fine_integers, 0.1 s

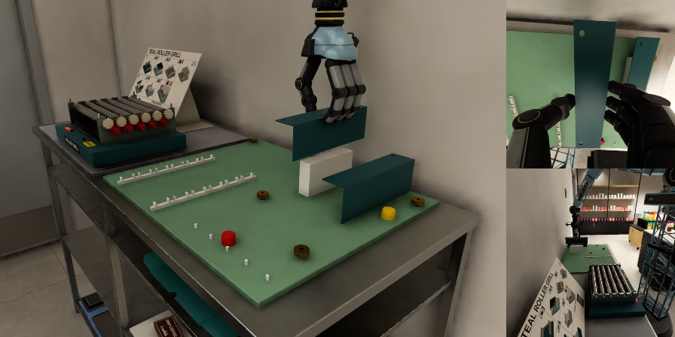R 596 -557 197, 0 0 -100, -35 -94 0, 51, tips 0 -38 176, 30 36 178, 0 36 178, -30 37 178. Base. Camera -227 -853 384, 81 47 -36, 50 -86 0
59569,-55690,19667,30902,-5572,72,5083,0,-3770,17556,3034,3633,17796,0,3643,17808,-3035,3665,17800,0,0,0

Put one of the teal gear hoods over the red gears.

59042,-50685,21743,30921,-5560,-4,3613,0,-2567,17357,3034,2935,17702,0,2943,17708,-3034,2965,17704,-1,-1,0
